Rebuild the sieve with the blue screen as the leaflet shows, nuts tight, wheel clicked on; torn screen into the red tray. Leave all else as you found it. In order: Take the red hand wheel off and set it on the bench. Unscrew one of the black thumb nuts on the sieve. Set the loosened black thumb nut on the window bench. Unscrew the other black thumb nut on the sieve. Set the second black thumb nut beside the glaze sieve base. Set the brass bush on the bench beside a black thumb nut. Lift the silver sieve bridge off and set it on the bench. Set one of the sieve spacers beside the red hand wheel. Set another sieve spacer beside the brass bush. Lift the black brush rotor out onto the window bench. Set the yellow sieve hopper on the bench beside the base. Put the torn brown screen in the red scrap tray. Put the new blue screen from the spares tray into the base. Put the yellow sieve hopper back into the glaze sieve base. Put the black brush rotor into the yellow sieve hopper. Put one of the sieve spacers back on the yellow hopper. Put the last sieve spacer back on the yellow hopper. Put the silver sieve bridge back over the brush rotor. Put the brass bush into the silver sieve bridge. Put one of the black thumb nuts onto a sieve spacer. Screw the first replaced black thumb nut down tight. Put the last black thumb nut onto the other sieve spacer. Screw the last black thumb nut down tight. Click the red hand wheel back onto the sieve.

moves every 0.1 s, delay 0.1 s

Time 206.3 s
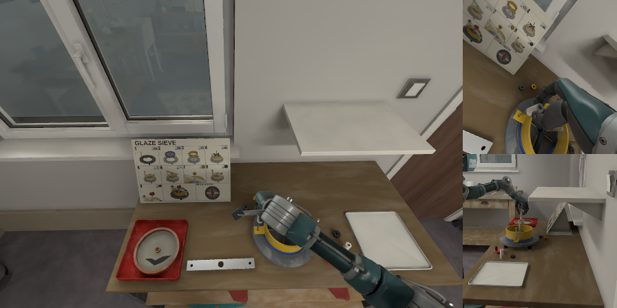C545 R522660334500600500498500600013t515531624i524558625m507560625r490543556l478542551e588621258

R499506499
R499506499
R499505499
hold
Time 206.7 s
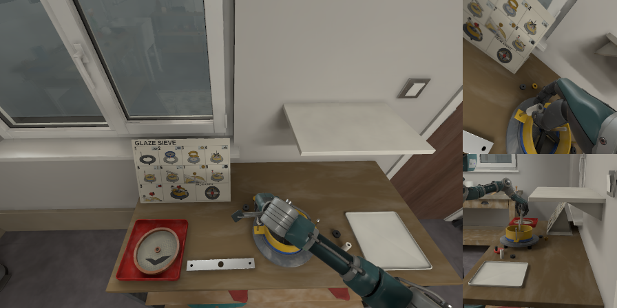C545 R522662334500600500498500600013t515531624i524558625m507560625r490543556l478542551e588621257

hold
hold
R499509499
R499519499
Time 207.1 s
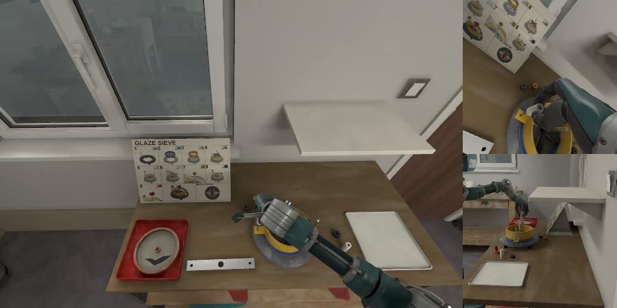C545 R522664334500600500498500600013t515531624i524558625m507560625r490543556l478542551e587622257

R499525498
R500523499e499502496
R499521499e499501498
R500519499
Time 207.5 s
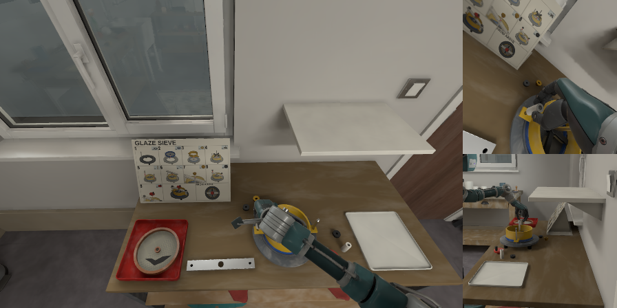C545 R522674334500600500498500600013t516531624i524558625m507559625r490543556l478542551e586623255

R499515499
R499509499
hold
R500501499
